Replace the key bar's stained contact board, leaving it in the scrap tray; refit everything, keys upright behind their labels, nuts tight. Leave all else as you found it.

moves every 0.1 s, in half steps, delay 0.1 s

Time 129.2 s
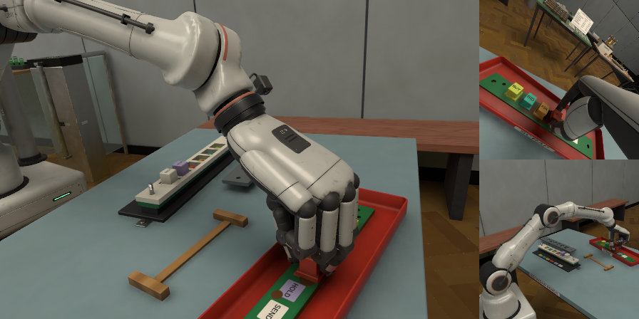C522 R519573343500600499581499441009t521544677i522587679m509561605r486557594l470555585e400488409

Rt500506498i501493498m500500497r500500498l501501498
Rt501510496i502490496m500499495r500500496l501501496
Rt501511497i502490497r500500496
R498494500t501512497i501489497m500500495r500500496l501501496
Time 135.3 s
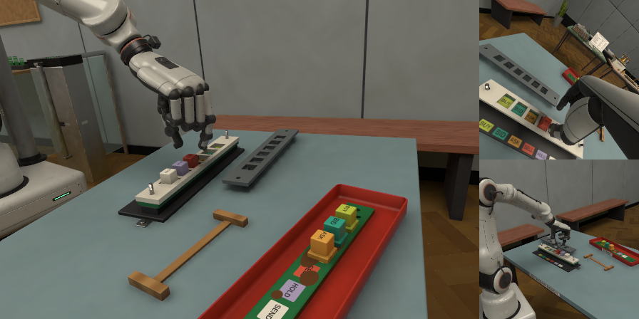C522 R473555424500600499591499458023t521536677i521598679m509562599r486559588l469557579e345451443

R560488414500508500500m500500503l501500502
R560496412498508500500m500500503r500500503
R560498412498508498500m500500503r500500503l501500502
R562498412498508498500m500500503l500500502
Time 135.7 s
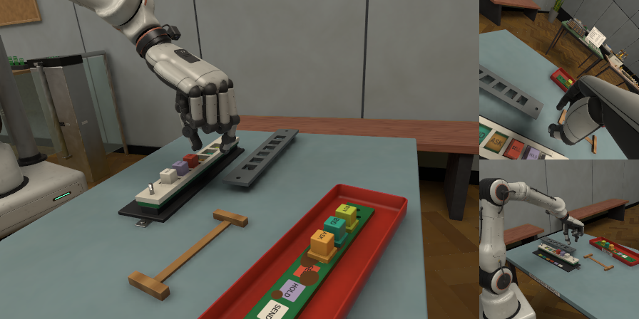C522 R486554405499600500588501453023t521536677i521598679m509562603r486558591l469557582e360454438

R562498412498510498500r500499502
R560498412498510498500r500499502l500499502
R560498412498508496500
R562498412498508496500l501499501
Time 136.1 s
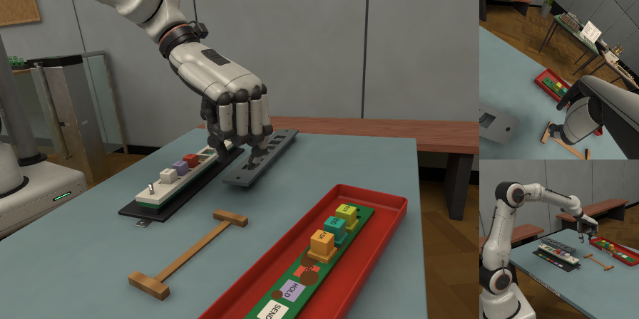C522 R500554386499600500585501448023t521536677i521598679m509562605r486557594l469556584e375461431

R562498412498510498500
R560498414498510498500
R560502414498508498500
R560508414498508496500
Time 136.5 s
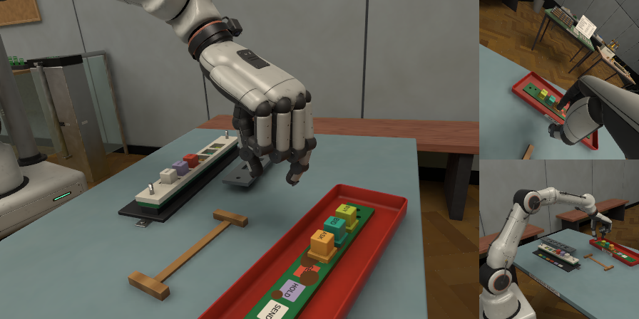C522 R514554366499600501582502442023t521536677i521598679m509562605r486557594l470556584e390472421

R555528423498508496500
R544542437498506498500
R529548460498504498500
R511542483
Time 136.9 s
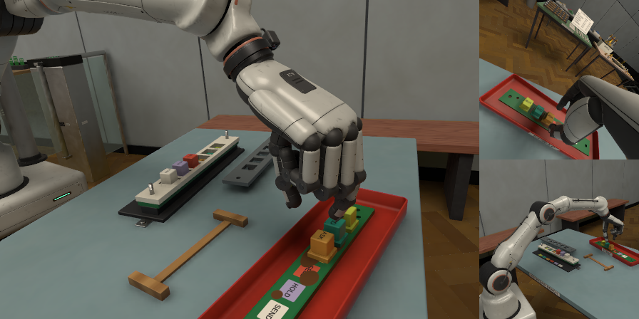C522 R524562353498600501579502439023t521536677i521598679m509562605r486557594l470556584e402487413

R500524496
R498512500
hold
hold
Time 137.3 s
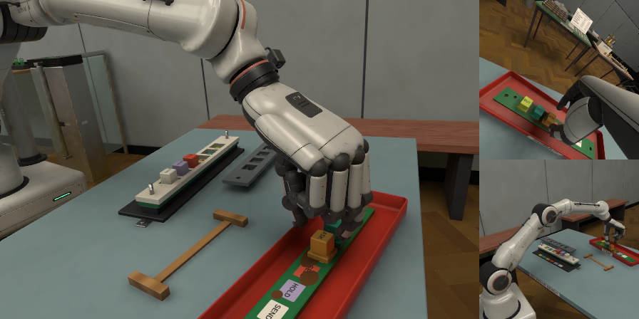C522 R524566352500600500579500439023t521536677i521598679m509562605r486557594l470556584e402487413

hold
R502504500
R506510498500496500500
R506520498500494500500
R500524498t501503500i500495500
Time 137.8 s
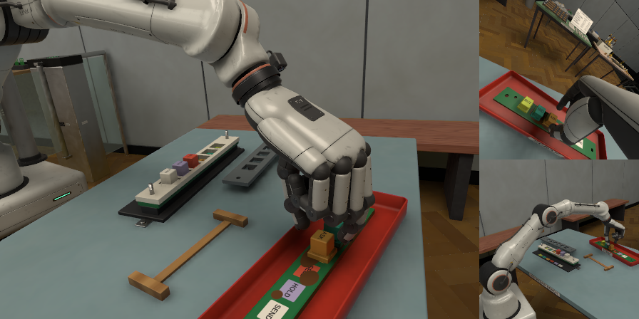C522 R525568352499600500580501440023t521536677i521598679m509562605r486557594l470556584e403490412

R496522500t500505500i500493500
R496516502t500505500i500493500
R498508500t500505500i500492499
Rt500505500i500492500
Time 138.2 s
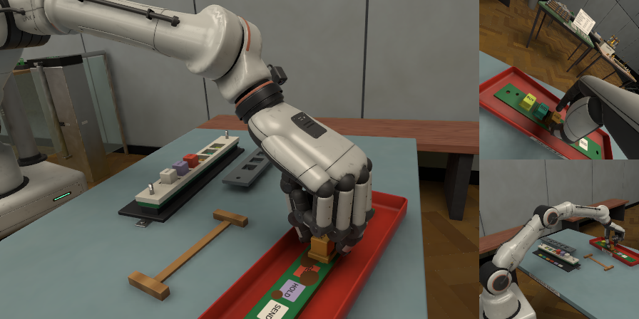C522 R525573352500600500581500441014t521541677i522590679m509562605r486557594l470556584e404490412

R498498500i501493500
Rt500501500i500499500
Rt501504499i501496498r500500499
Rt501508498i501493497m500500496r500500496l500500497
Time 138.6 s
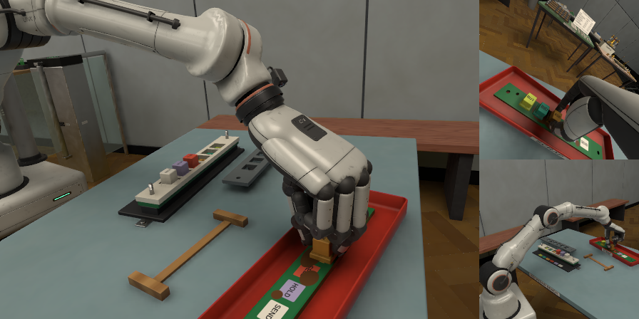C522 R525573352500600500581500441010t521543677i522587679m509562605r486557594l470556584e404490412

Rt501511497i501490497l501500496
Rm500500495r500500496l501501496
R498496500i502490497m500500495r500500496l501501496
R498482500r500500496
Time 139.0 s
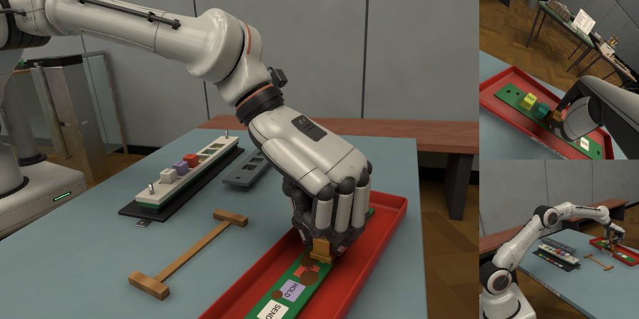C522 R525573352500600500581500441008t522544676i522586678m509562601r486557590l470556580e404490412

R496464500m500500496r499500496l500501497
R496442502498498500500i501490497m500500496r499501496l500501497
R491430509
R478428535500496500500m500500496r500501496l500501497
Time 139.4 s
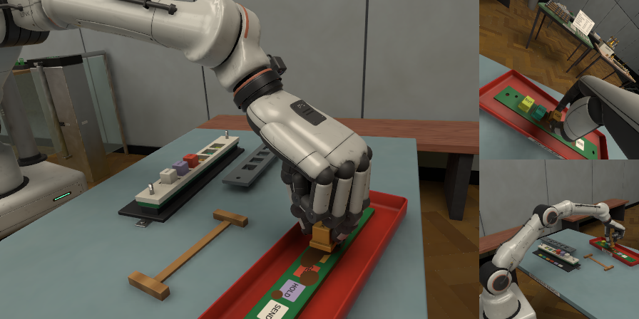C522 R525562353500600500581500442009t521544677i522586678m509562595r486557584l470558576e402487413

R460440560502494500500m500500496r500501496l500501497
R451460577500494500500
R446480587500494500500m500501497r500502498l500501498
R444494591502494502500
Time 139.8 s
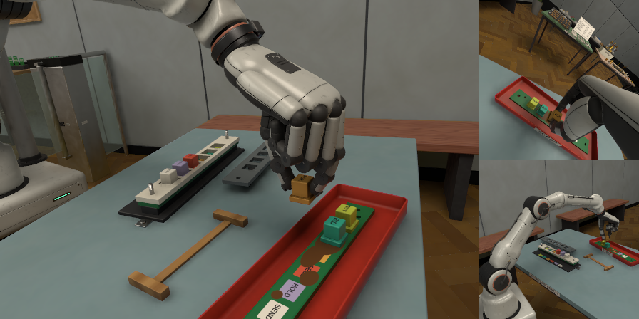C522 R517554366501600499583499445009t521544677i522586678m509563591r486558581l469559573e390471422

R442498591502494502500
R442500589502494502500m500501499r499502499
R442500589502492502500
R442500591502492502500
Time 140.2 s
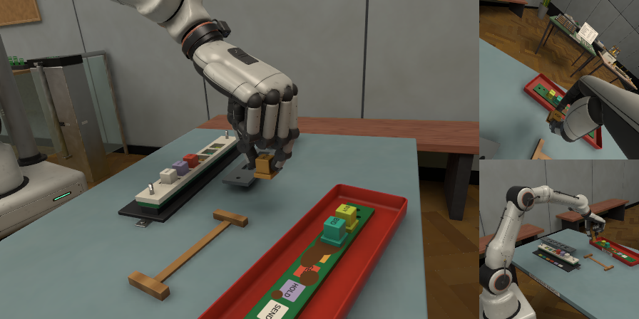C522 R504553388501600499586499449010t521544677i522586678m510564589r486561579l469559572e376461431

R442500591502492502500
R442500591502492502500
R442500591502494502500
R442498593502494502500
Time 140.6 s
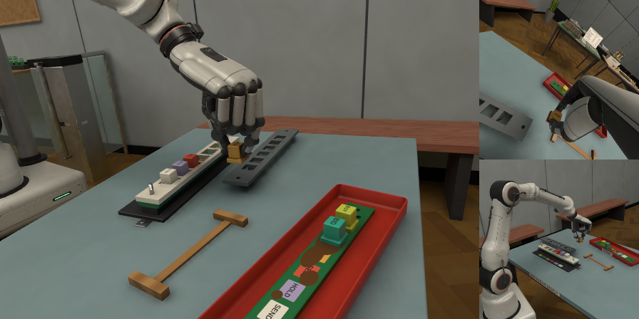C522 R491553408501600499589498454010t521544677i522586678m510564589r485561579l469559572e363455439

R444498591502492502500
R444502591502492502500
R442506589502494504500
R447518583502496504500
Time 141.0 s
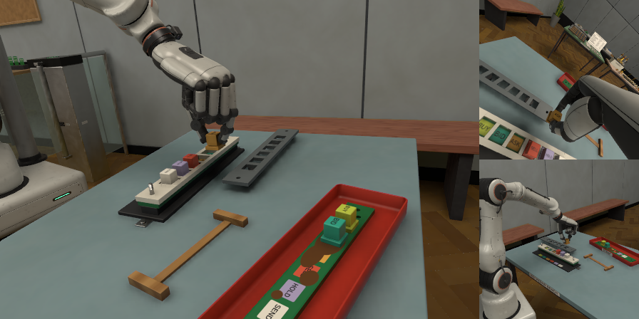C522 R481553425501600499591498458010t521544677i522586678m510564589r485561579l469559572e350452443

R455530573502496502500
R469538548
R482538525
R494528508502498502500
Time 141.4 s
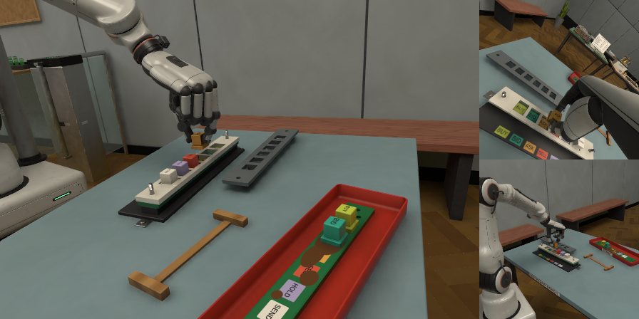C522 R473560438501600499591499460010t521544677i522586678m510564589r485561579l469559572e347452444

R498512502
R498502498
R498502498502500500500
hold
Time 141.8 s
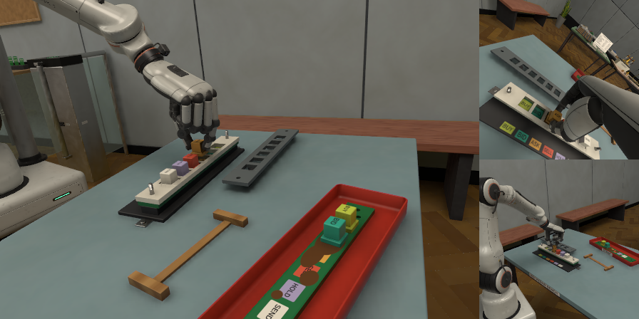C522 R473563439500600500592500460010t521544677i522586678m510564589r485561579l469559572e348452444

hold
hold
R498500500
R498504498500502500500
R500508498500504500500
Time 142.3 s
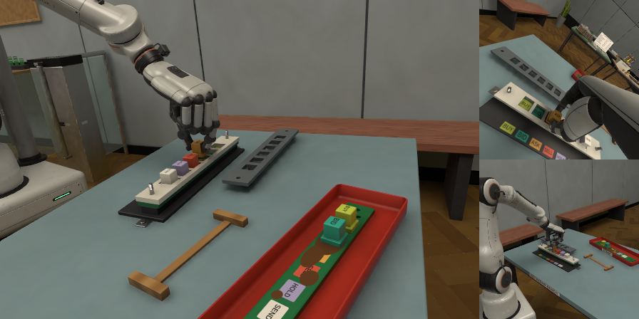C522 R473564439500600500592500460010t521544677i522586678m510564589r485561579l469559572e348452444

R500510498500506500500
R498510498
R498510500
R498510500
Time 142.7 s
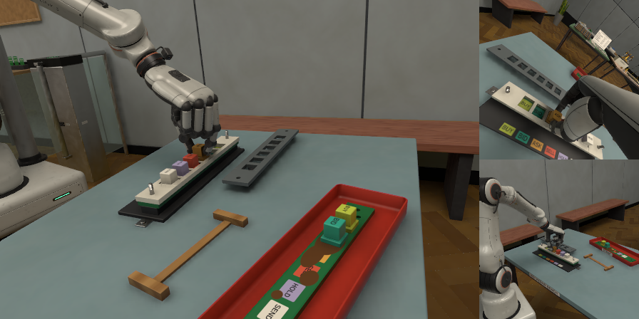C522 R473566439500600500590500457010t521544677i522586678m510564589r485561579l469559572e350452444

R498506500
R498502498
hold
hold
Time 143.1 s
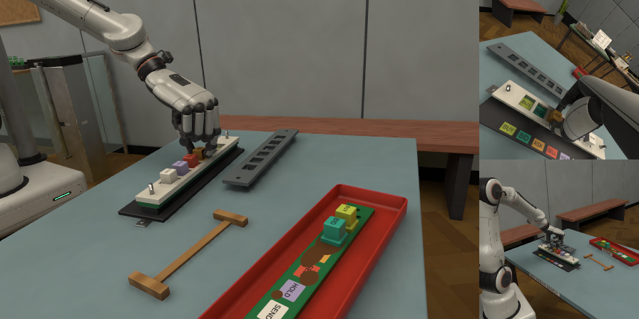C522 R473567439500600500591500458010t521544677i522586678m510564589r485561579l469559572e351452444

R496500500500498500500t502508498i501493498
Rt500503499i500497499
R498500498t500499500i500501500
R498500498500502500500i500501500
Rt500499500i500502500
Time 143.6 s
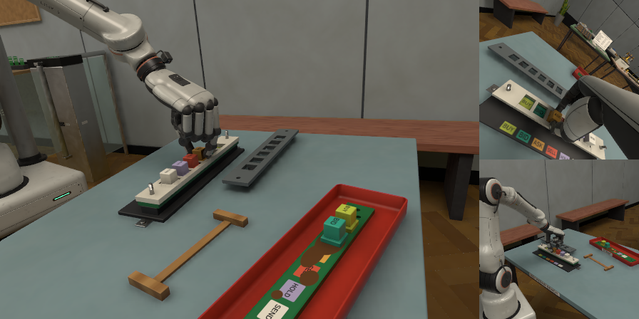C522 R473568439500600500591500458012t521542677i522586678m510564589r485561579l469559572e350452444

R498496500500498500500t500498500i500503500
R498482500t500495500i499507500m500499502r500499501l500499501
R500464496t500493500i499510500m500497505r500498506l501498505
R507446488t500496500i499508500m500496508r500498505l501498504
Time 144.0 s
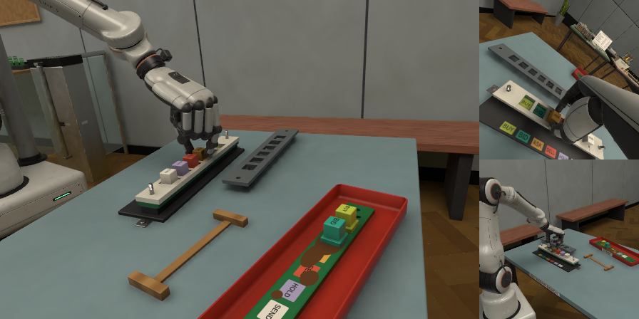C522 R473562438500600500591500459021t521536677i522595678m510562592r486559583l469558575e348452444

R516440475500502500500m499499510r500498509l501498508
R535450450500504500500m499500506r500500506l500499505
R553470425500506500500m500500504r500500505l500500504
R564488414500506500500i500499500m500500503r500500503l501500502
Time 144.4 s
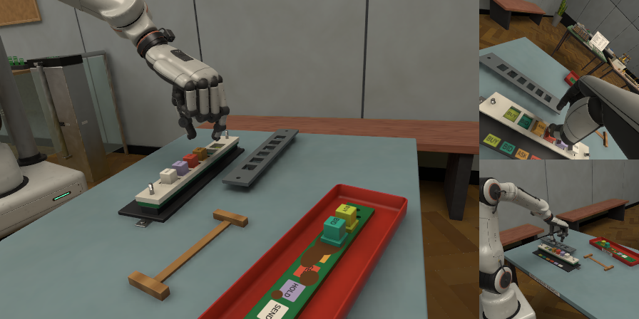C522 R480554429500600500590500456022t521536677i521598678m509561600r486558590l469556581e352452443

R566496410500508500500m500500503r500500503l501500502
R562498412500508498500m500500503l501500502
R562498410498508498500m500501503r500499502l501500502
R562498412498508498500l501499502
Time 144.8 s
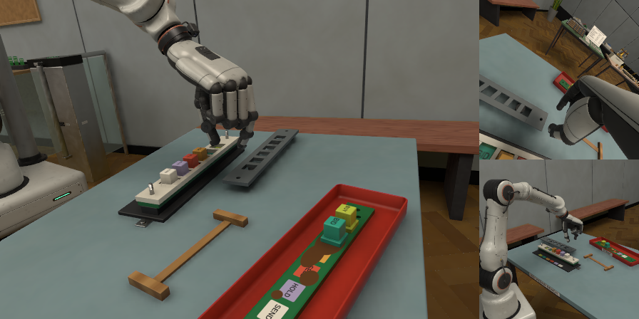C522 R495553409499600501587502451022t521536677i521598678m509561603r486558593l469556583e367456438

R564498410498510496500m499501502r500499501
R562498412498510496500
R564498410498508498500
R564498412498508498500
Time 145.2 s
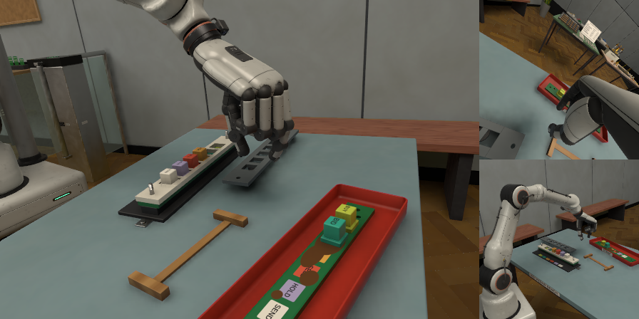C522 R511554387498600501584502446022t521536677i522598678m508561605r486557594l470555585e382464431

R562498414498508496500
R562502414496508496500
R562508412496508498500
R557526421498508498500
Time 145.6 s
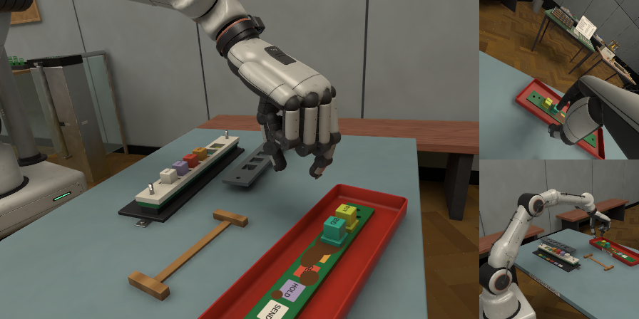C522 R523554371499600501581502442022t521536677i522598678m508561605r486557594l470555585e397478421

R546542433498506496500
R529550458498504496500
R511542483
R502524496
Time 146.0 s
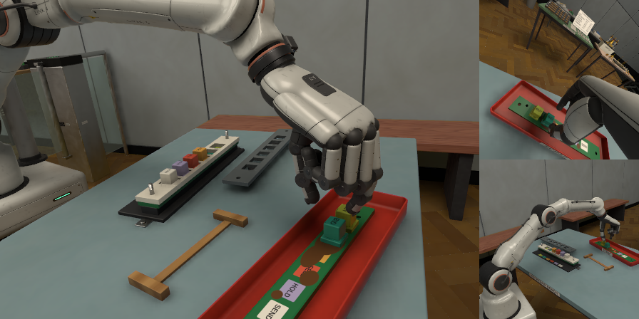C522 R530564361499600501579501439022t521536677i522598678m508561605r486557594l470555585e406490416

R500512500
R500504500
hold
hold
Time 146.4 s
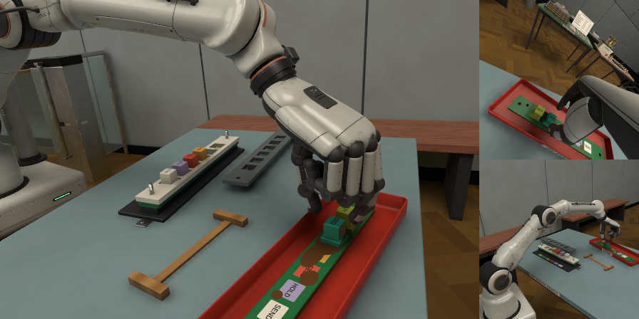C522 R531566360500600500579500439022t521536677i522598678m508561605r486557594l470555585e406490416

R496498500
hold
hold
R500510500500498500500
R502522500t500503500i500498500
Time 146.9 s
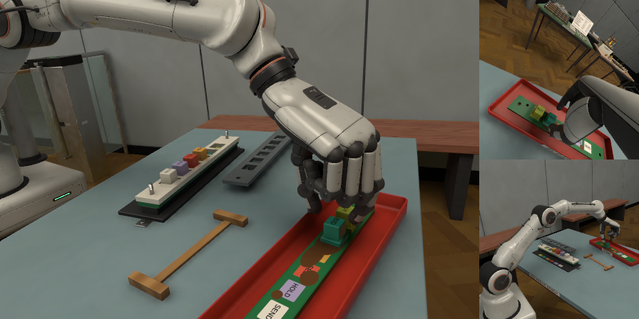C522 R531566360500600500579500439022t521536677i522598678m508561605r486557594l470555585e406491416

R502528500500498500500t500505500i500496500
R500522500t500505500i500495500
R496512500t500505500i500495500
R496504500t500504500i500495500
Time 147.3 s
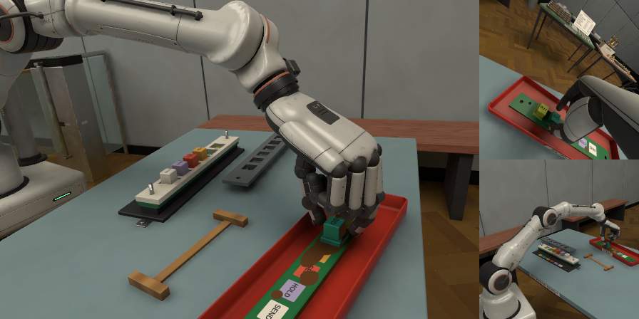C522 R531573361500600500580500440015t522541677i522594678m508561605r486557594l470555585e407492415

Rt500504500i500495500
Rt500504500i501495500
Rt500504500i501495500
Rt500501500i500499500
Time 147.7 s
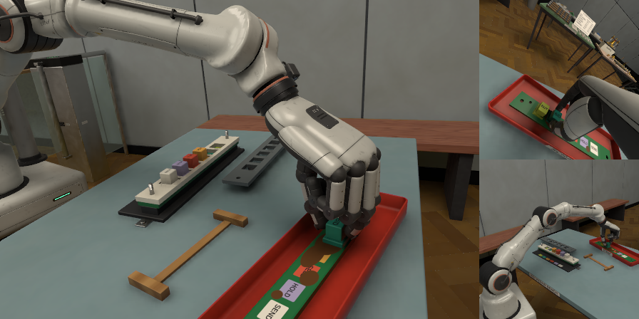C522 R531573360500600500580500440009t522545677i523589678m508561605r486557594l470555585e407492415

Rt500504499i499495499m500500499r500500499l500500499
Rt500508497i500492497m501500496r500500496l500500496
R498496500t501510497i501490497m501500495l501501496
R498482500m500500495r500500496l501501496
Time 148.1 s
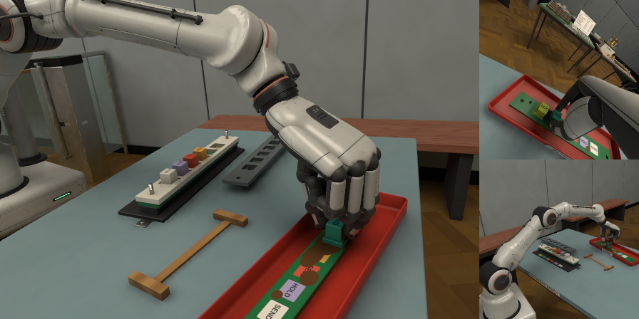C522 R531573361500600500580500440008t521545676i522588678m509562603r486557591l470556582e407492415

R496464500t501511497i501490497m500500495r500500496l501501496
R494440504m500500496r500500496
R489428513500498500500m500500496r500501496l501501497
R476430539500496500500t501510498m500500496r500501496l500501497
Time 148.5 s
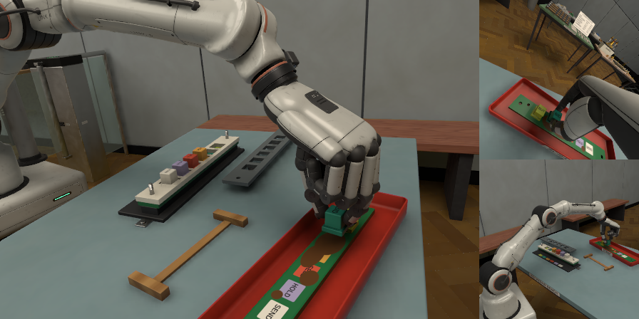C522 R531564361500600500580500440007t522546676i522588678m509562597r486557586l470557578e405489417

R458444563500494500500
R447464579500494500500m500500496r500501496l500501497
R442482587500494502500m500500496l500501497
R440496590500494502500
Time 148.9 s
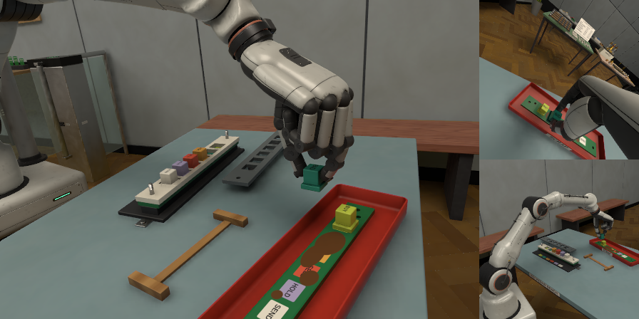C522 R522553375501600500583499444008t521546677i522587678m509562593r486558582l469558574e392473425

R442498591502492502500m500501497r499502498l500501499
R442500589502492502500
R440500588502494502500
R440500590502494502500
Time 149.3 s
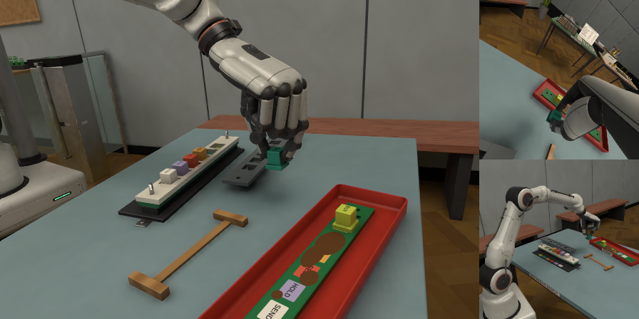C522 R510553395501600499585498448008t521546677i522587678m510563589r486560580l469559573e379462434

R442498591502492502500
R442500589502492502500
R442500589502492502500
R442500589502492504500
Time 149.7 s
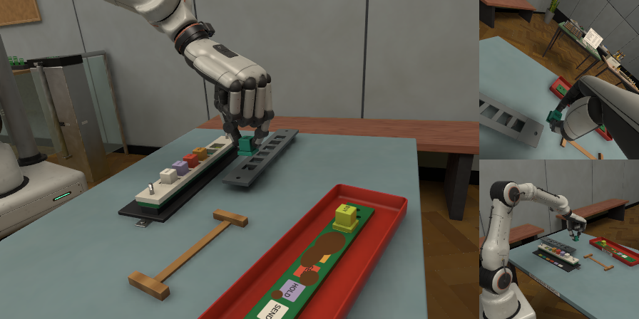C522 R498553415501600499588498453008t521546677i522587678m510563589r486560580l469559573e366456440

R442500591502492504500
R442502591502494502500
R442504589502494502500
R447516583502494502500
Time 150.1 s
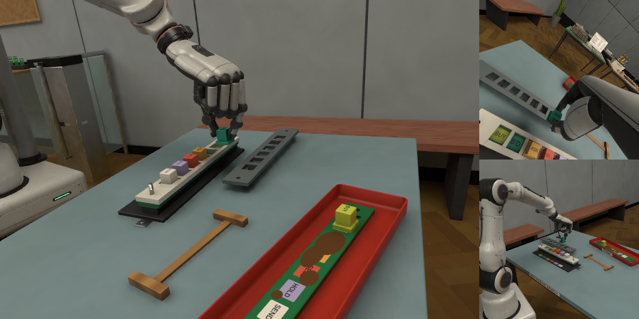C522 R484554438501600499591499458008t521546677i522587678m510563589r486560580l469559573e354453444

R453530571502494502500
R469538548
R485538523
R494528508
